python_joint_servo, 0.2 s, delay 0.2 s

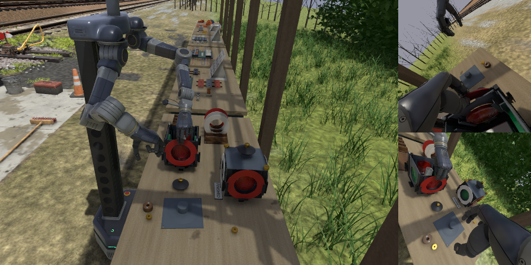R joints 97 49 -39 75 70 -106 -72, 294 -572 301, 0 0 -100, 87 50 0, 58, tips 15 10 124, 24 83 125, 6 83 125, -10 40 66, -21 39 59. L joints -19 74 -107 56 105 -24 -27, 390 -284 197, 1 -14 -99, -1 99 -14, 0, tips 15 -41 123, 24 -52 125, 6 -52 124, -10 -43 56, -22 -42 50. Torso joints 819. Base. Camera 480 -1352 841, 0 87 -48, 100 3 5
right.servo_j([1.694, 0.856, -0.676, 1.315, 1.216, -1.851, -1.253])
right.gripper.move(0.058)
right.move_thumb(0.015, 0.010, 0.124)
right.move_index(0.024, 0.083, 0.125)
right.move_middle(0.006, 0.083, 0.125)
right.move_ring(-0.010, 0.040, 0.066)
right.move_little(-0.021, 0.039, 0.059)
left.servo_j([-0.326, 1.285, -1.867, 0.971, 1.836, -0.411, -0.465])
left.gripper.move(0.000)
left.move_thumb(0.015, -0.041, 0.123)
left.move_index(0.024, -0.052, 0.125)
left.move_middle(0.006, -0.052, 0.124)
left.move_ring(-0.010, -0.043, 0.056)
left.move_little(-0.022, -0.042, 0.050)
torso.move(0.819)
base.move(0.000, 0.000, 0.000)

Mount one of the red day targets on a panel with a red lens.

right.servo_j([1.693, 0.856, -0.676, 1.316, 1.216, -1.852, -1.252])
right.gripper.move(0.057)
right.move_ring(-0.010, 0.040, 0.065)
left.servo_j([-0.325, 1.276, -1.864, 0.968, 1.833, -0.409, -0.472])
left.move_thumb(0.023, -0.087, 0.090)
left.move_index(0.016, -0.024, 0.108)
left.move_middle(0.004, -0.029, 0.108)
